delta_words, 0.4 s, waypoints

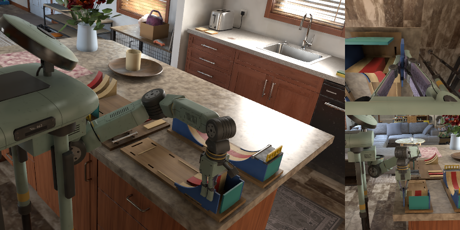R 198 743 909, 1 100 1, -69 1 -72, 5. Base. Camera 837, 5 46 89, 99 -10 0

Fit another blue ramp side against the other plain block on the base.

R right 16 down 5 away 16 tipaway 0 close 5 B500500500
